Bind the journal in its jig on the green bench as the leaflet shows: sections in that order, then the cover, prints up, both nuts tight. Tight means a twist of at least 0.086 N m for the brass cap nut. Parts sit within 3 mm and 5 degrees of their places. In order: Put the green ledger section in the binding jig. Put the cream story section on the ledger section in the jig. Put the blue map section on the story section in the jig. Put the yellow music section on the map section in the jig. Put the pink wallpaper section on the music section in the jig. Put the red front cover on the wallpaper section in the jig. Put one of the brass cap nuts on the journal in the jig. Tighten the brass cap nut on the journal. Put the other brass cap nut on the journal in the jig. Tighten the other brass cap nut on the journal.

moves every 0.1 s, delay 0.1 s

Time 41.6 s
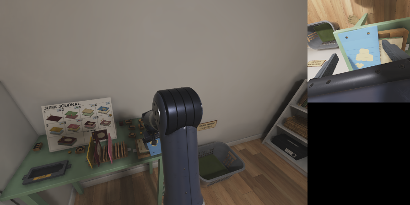C532 R507657379511599508407513465110e516543313

R500503501496502506500
R501501500
hold
R500500499
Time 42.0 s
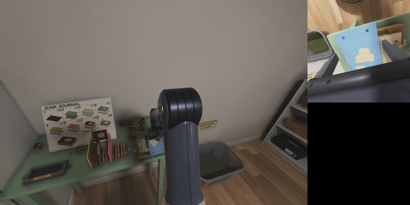C532 R507659381500600500405500469110e518545318

hold
hold
R500507499
R500514498499500500500
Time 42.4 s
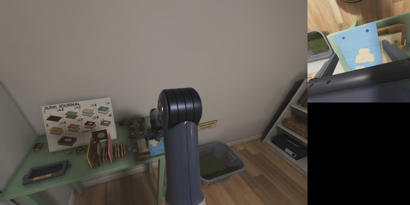C532 R507659381500600500405500469110e518545318

R500514499
R500511500
R500507499
R500502499500500500482
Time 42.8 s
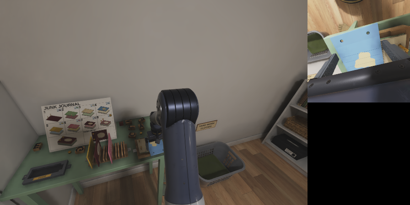C532 R507665381500600499405500469110e517547321

hold
hold
hold
hold
